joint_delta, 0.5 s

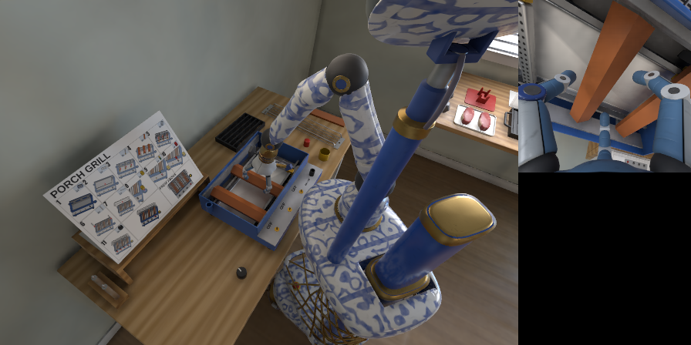R joints -40 24 5 131 -16 16 -66, 337 258 127, 14 8 -99, -58 81 -2, 92, tips 0 -54 147, 46 27 146, -46 27 146. Torso joints 580. Base. Camera -313 508 1020, 59 -22 -77, -32 -95 3

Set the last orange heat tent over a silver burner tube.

R692385498564585552421502t500499500i501501500m499500500 B500500500
